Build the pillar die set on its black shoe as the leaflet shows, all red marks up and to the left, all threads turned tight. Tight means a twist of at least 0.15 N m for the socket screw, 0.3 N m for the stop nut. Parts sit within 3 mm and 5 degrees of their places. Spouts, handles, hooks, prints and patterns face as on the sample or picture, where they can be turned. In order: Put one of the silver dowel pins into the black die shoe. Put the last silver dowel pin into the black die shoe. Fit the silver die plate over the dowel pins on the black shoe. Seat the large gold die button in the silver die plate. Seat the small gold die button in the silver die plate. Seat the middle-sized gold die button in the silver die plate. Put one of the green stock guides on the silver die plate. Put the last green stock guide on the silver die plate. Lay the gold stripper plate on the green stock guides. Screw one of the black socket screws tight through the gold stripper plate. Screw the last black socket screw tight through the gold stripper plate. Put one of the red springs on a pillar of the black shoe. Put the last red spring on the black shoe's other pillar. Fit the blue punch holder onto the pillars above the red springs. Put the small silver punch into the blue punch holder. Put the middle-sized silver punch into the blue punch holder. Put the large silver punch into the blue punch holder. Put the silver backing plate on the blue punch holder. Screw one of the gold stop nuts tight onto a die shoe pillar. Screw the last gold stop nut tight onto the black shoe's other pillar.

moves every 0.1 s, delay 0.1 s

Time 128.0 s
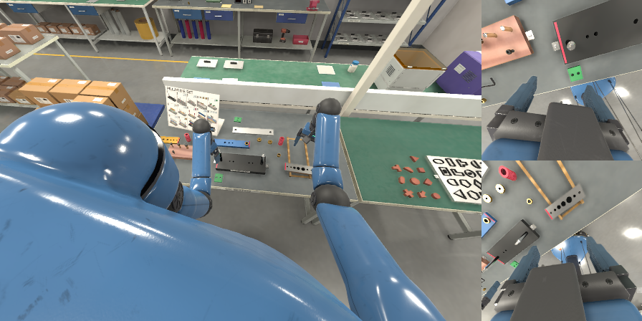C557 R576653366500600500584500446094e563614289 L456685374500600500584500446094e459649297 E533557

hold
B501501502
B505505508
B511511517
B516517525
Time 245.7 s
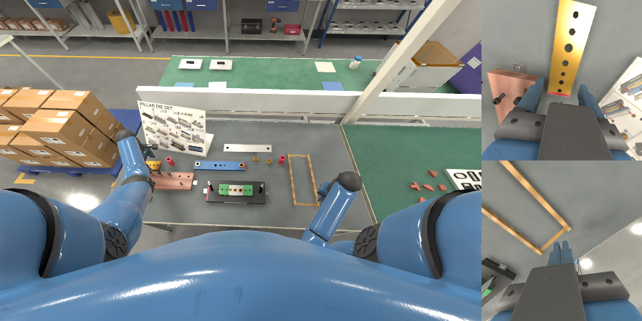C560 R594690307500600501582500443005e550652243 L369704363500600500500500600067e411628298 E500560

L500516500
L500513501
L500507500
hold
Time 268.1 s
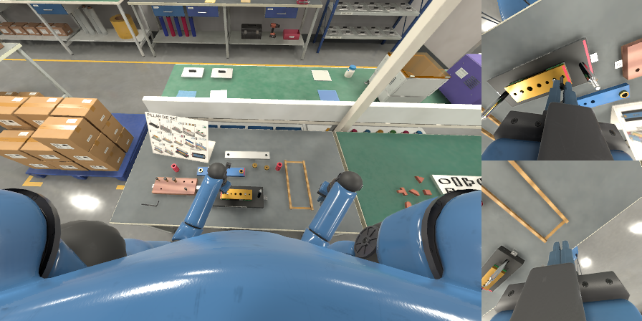C560 R594690307500600501582500443005e550652243 L475705323500600500418500557010e446652248 E500560

L500503500
L500504500
L500504500
L500503500
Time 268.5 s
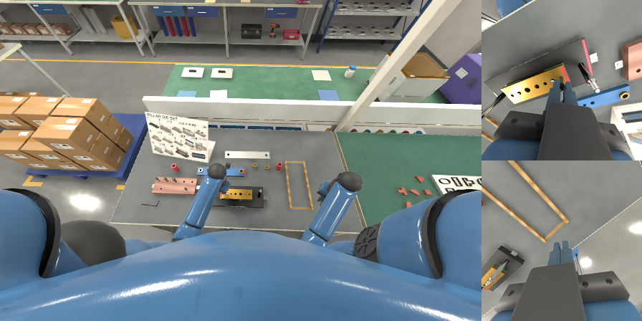C560 R594690307500600501582500443005e550652243 L474706323500600500418500557010e446652248 E500560

hold
hold
hold
L500504500
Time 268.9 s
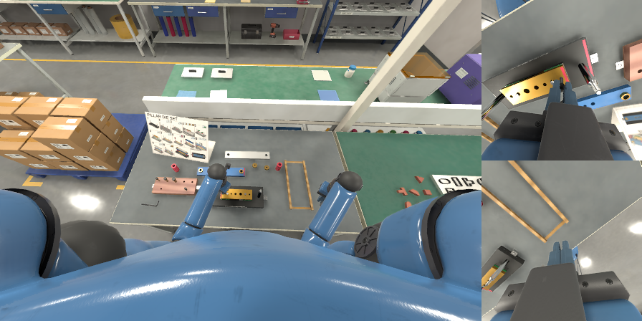C560 R594690307500600501582500443005e550652243 L474707323500600500418500557010e446652248 E500560

L500507500
L500508500
L500507500
L500505500
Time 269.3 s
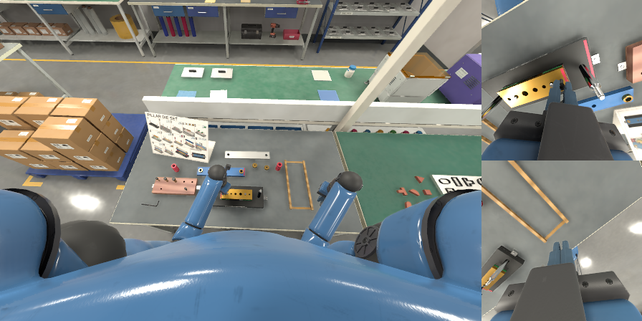C560 R594690307500600501582500443005e550652243 L474710323500600500418500557010e446652248 E500560

L500503499
hold
hold
hold
L500503500
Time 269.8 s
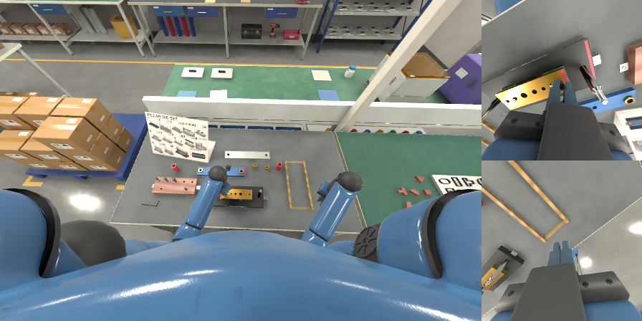C560 R594690307500600501582500443005e550652243 L474712323500600500418500557010e446652248 E500560

L500506500
L500506500
L500504500
hold
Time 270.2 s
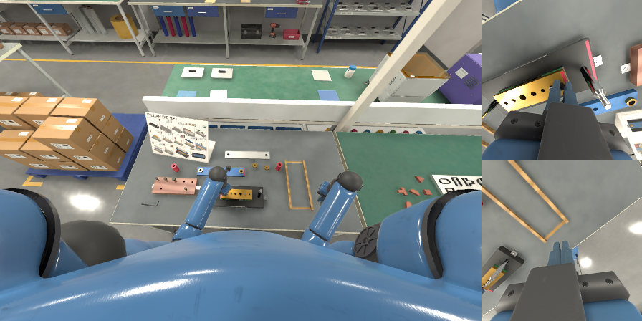C560 R594690307500600501582500443005e550652243 L474714323500600500418500557010e446652248 E500560

L500500500
hold
hold
L500500500500515500500
L500500500500531500500
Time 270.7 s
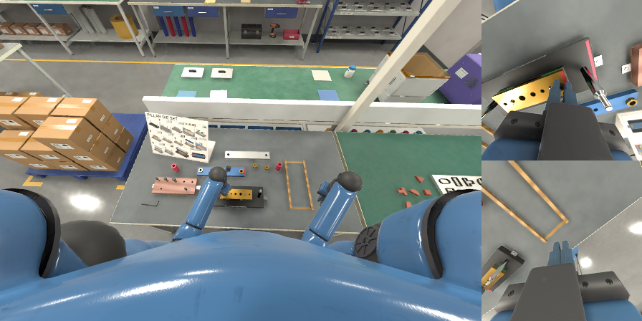C560 R594690307500600501582500443005e550652243 L474714323500600500420500560010e446652248 E500560

L500500500500543500500
L500500500500552500500
L500500500499557500500
L500499500499557500500
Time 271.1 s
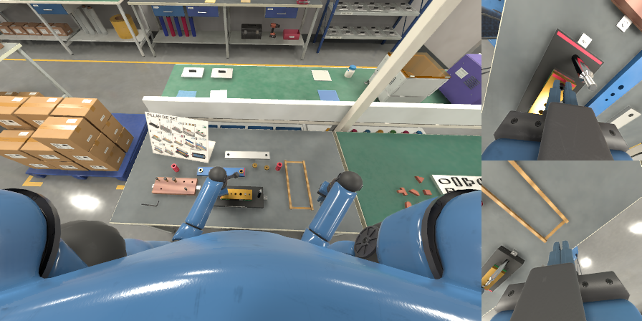C560 R594690307500600501582500443005e550652243 L474714323500600500477500597010e446652248 E500560

L500499500500557499500
L500499500500557499500
L500499500500558500500
L500499500500558500500
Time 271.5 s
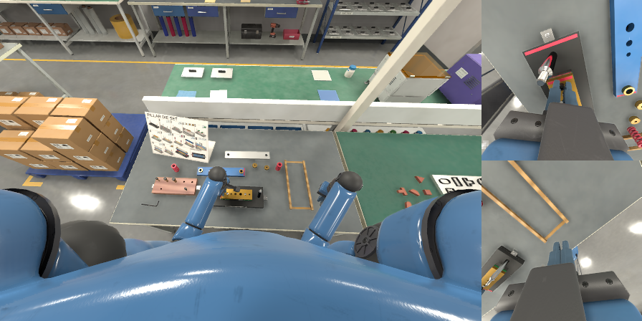C560 R594690307500600501582500443005e550652243 L474714323500600500560500580010e446652248 E500560

L500499500500557500500
L500499500500557500500
L500499500500557500500
L500499500500558500500
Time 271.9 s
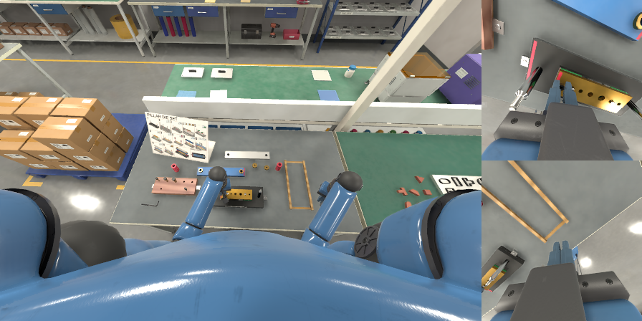C560 R594690307500600501582500443005e550652243 L474714323500600500600500505010e446652248 E500560

L500499500500558500500
L500499499500557500500
L500499499500557500500
L500499499500558500500
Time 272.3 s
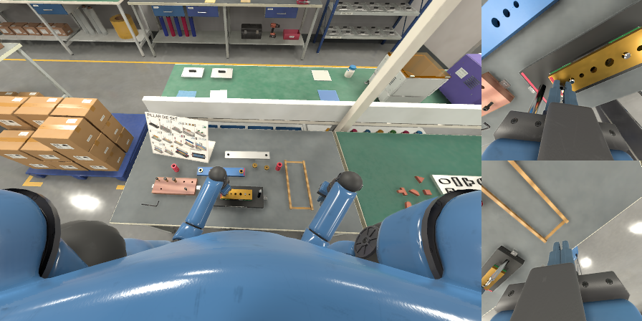C560 R594690307500600501582500443005e550652243 L474714323500600500559500419010e446652248 E500560

L500499499500558500500
L500499499500557500500
L500499499500557500500
L499499500500557500500
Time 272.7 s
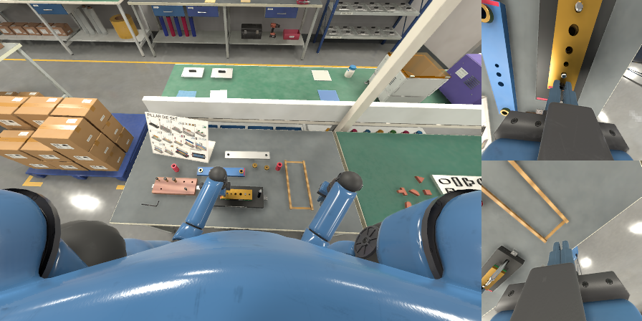C560 R594690307500600501582500443005e550652243 L475714323500600500486500401010e446652248 E500560

L499499500500557500500
L499499500500558500500
L499499500500558500500
L499499500500556500500
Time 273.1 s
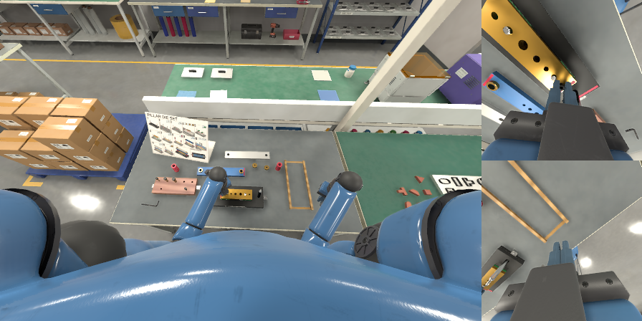C560 R594690307500600501582501443005e550652243 L474714323500600500415500448010e446652248 E500560

L499499500500547500500
L500499500500536500500
L500499500500521500500
hold
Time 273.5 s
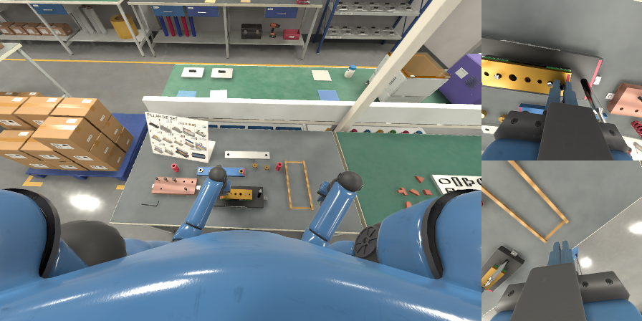C560 R594690307500600501582500443005e550652243 L474714323500600500400500509010e446652248 E500560

hold
hold
L500499500500500500514
hold
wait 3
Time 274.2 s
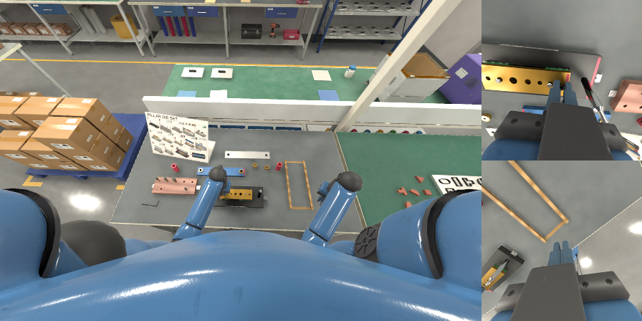C560 R594690307500600501582500443005e550652243 L474714323500600500401500512011e446652248 E500560

hold
L500498500
L500494500
L500494500500492500500
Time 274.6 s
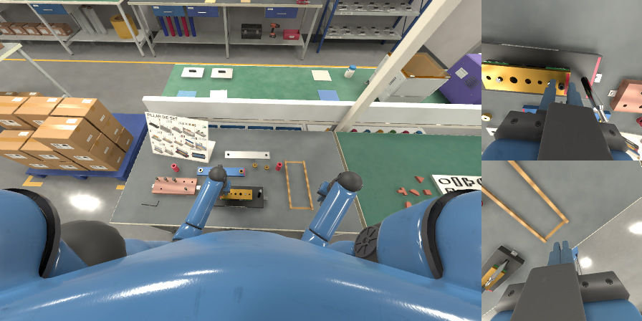C560 R594690307500600501582500443005e550652243 L474713323500600500401500512024e446652248 E500560

L500498500500478500500
L500500500500464500476
L500500500500452500500
L500500500500445500500
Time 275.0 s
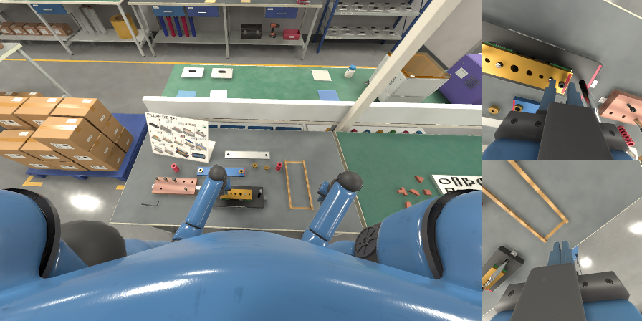C560 R594690307500600501582500443005e550652243 L474712323500600500404500471024e446652248 E500560

L500500500500443500500
L500500500500442500500
L500499500500442500500
L500499499500443500500
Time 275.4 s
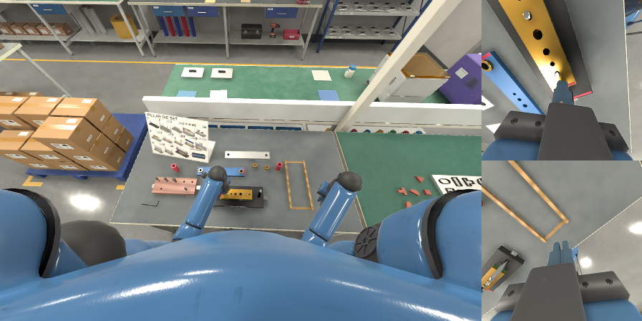C560 R594690307500600501582500443005e550652243 L474713323500600500451500413000e446652248 E500560

L500500499500443500500
L500500500499442500500
L500500500499442500500
L500500500500443500500
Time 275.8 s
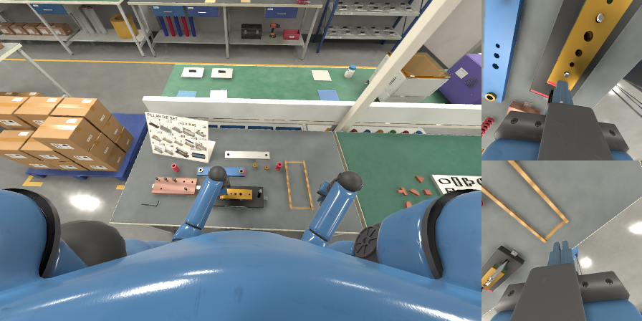C560 R594690307500600501582500443005e550652243 L474712323500600500546500411000e446652249 E500560

L500500500500443500500
L500499500500443500500
L500499500500443501500
L500500500500442501500
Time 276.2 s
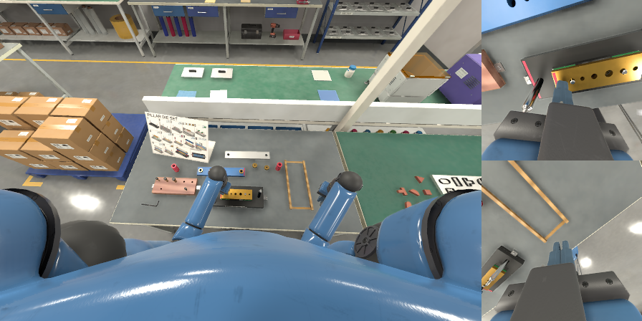C560 R594690307500600501582500443005e550652243 L474712323500600500595500467000e446652248 E500560

L500500500500442500500
L500500500500443500500
L500500500500443500500
L500500500500443500500
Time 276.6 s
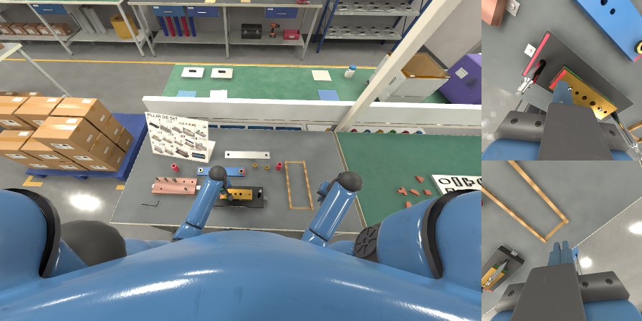C560 R594690307500600501582500443005e550652243 L474713323500600500585501552000e446652249 E500560

L500499500500442500500
L500499500500442500500
L500500500501443500500
L500500500501443500500
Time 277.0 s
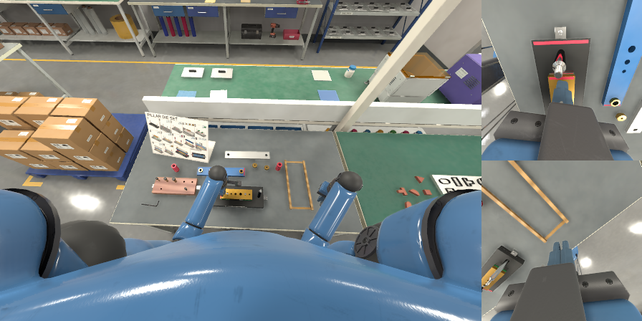C560 R594690307500600501582500443005e550652243 L474712323500600500503500600000e446652249 E500560

L500500500500443500500
L500500500500448500500
L500500500500457500500
L500501499500471500500
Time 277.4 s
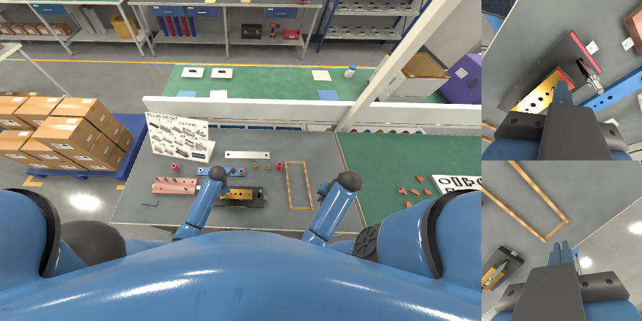C560 R594690307500600501582500443005e550652243 L474713323500600500436500577000e446652248 E500560

L499504499500487500500
L499506499
L500505500
L500506500
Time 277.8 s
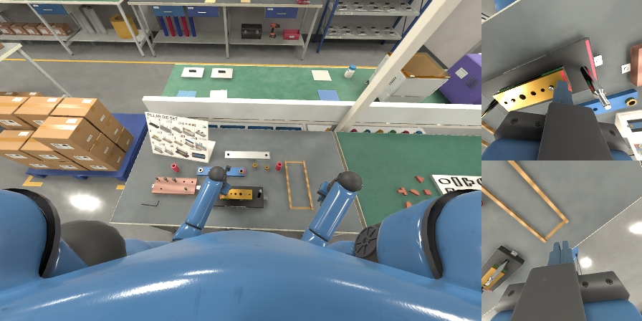C560 R594690307500600501582501443005e550652243 L474714323500600500418500557000e446652248 E500560

hold
hold
L500506499499515500500
L500506499499532500500
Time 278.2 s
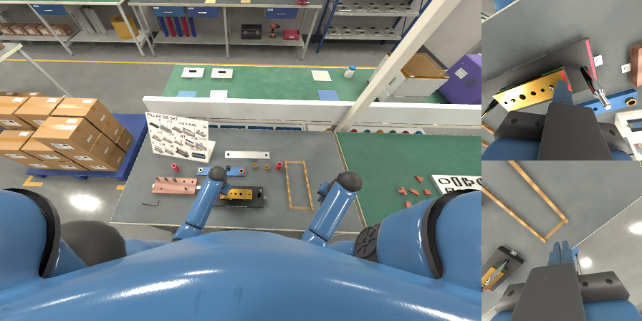C560 R594690307500600501582501443005e550652243 L474714324500600500419500559000e446652249 E500560

L500506499499545500500
L500506499500554500500
L500506499500557500500
L500506499499558500500
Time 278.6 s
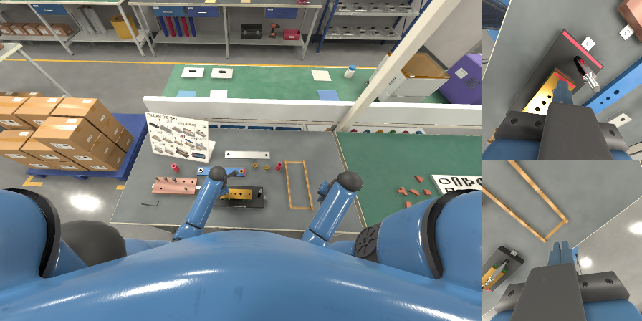C560 R594690307500600501582501443005e550652243 L474714324500600500466500594000e446652249 E500560

L500506499499559500500
L500506499499559500500
L500506499499559500500
L500506499499559500500
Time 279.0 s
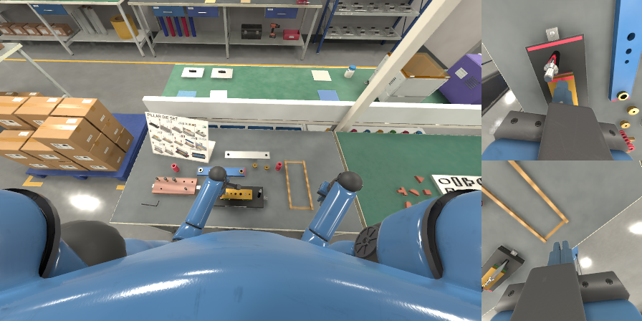C560 R594690307500600501582501443005e550652243 L474714324500600500551500586000e446652249 E500560

L500506499499558500500
L500506499499558500500
L500506499499559500500
L499506499499559500500
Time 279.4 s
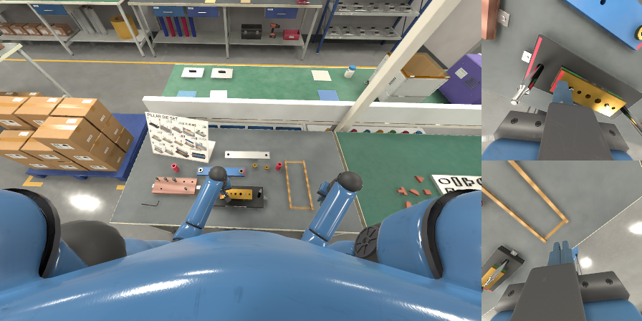C560 R594690307500600501582501443005e550652243 L474714324500600500599500516000e446652249 E500560

L499506499500559500500
L499506499500558500500
L499506499499558500500
L499506499499559500500
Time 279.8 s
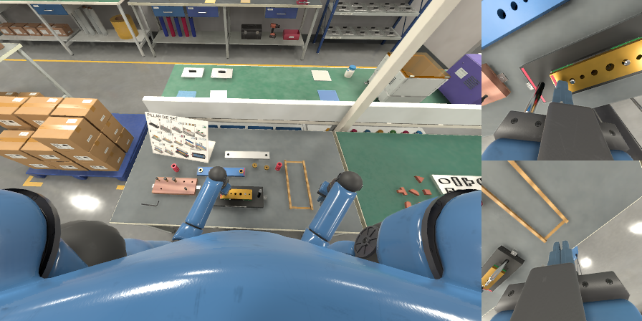C560 R594690307500600501582501443005e550652243 L474714324500600501568501427000e446652249 E500560

L499506499499559500500
L499506499500559500500
L499506499500558500500
L499506499500558500500
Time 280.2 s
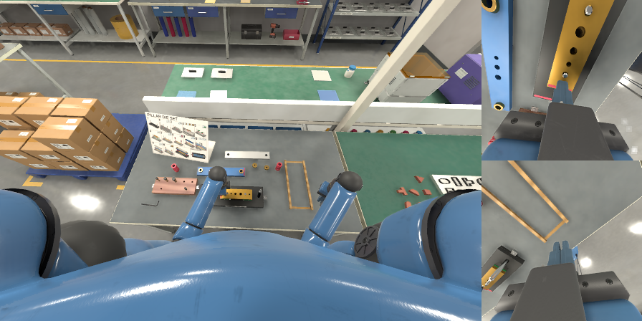C560 R594690307500600501582501443005e550652243 L474714324500600500497500400000e446652249 E500560

L499506499499559500500
L499506499499559500500
L499506500500558500500
L499506500500557500500
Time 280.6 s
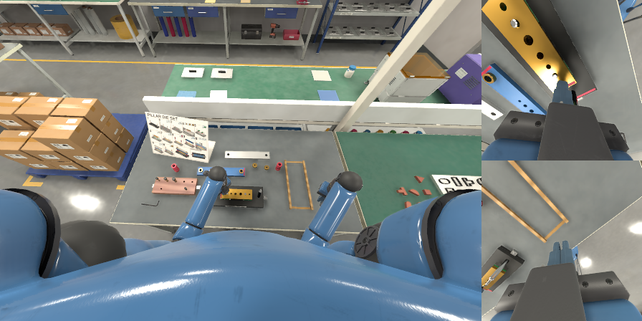C560 R594690307500600501582501443005e550652243 L474714324500600500422500438000e446652249 E500560

L499506500500549500500
L499506500500538500500
L500506500500522500500
hold
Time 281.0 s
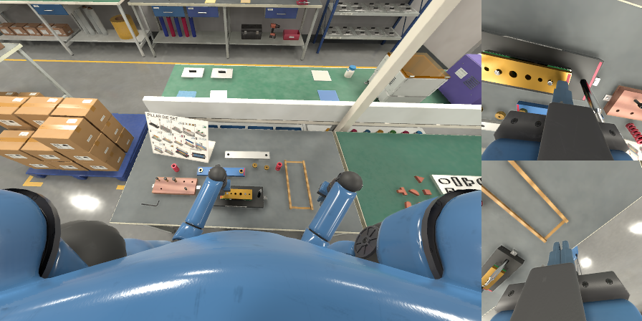C560 R594690307500600501582501443005e550652243 L474714324500600500400500505000e446652249 E500560

hold
L500502500
L500498500499498500500
L500497500499486500500
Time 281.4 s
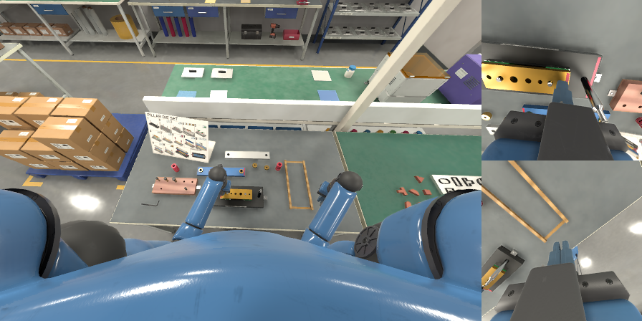C560 R594690307500600501582501443005e550652243 L474714324500600500401500511000e446652249 E500560

L500497500500471500500
L500498500501457500500
L500499500500448500500
L500499500500444500500
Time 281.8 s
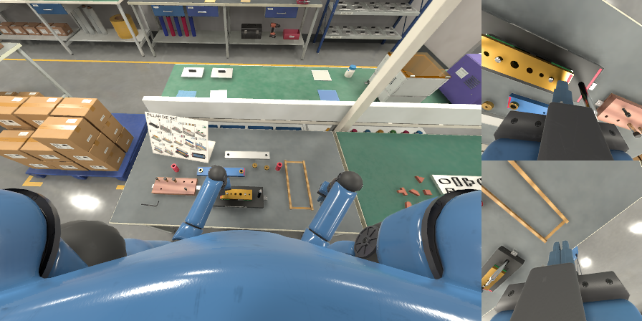C560 R594690307500600501582500443005e550652243 L474713323500600500408500461000e446652249 E500560

L500500500500443501500
L500500500500443501500
L500500500500443500500
L500500500500442500500
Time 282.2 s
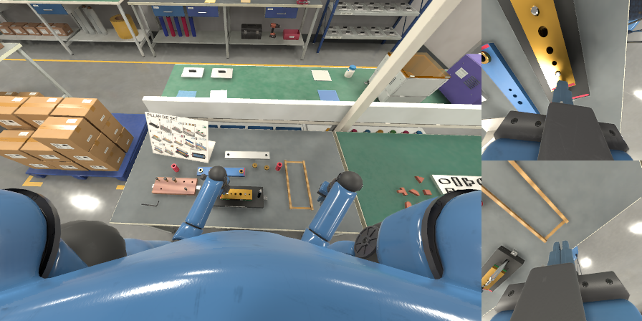C560 R594690307500600501582500443005e550652243 L474713323500600500460500408000e446652248 E500560

L500500500500442500500
L500500500500443500500
L500500500500443500500
L500500500500443500500
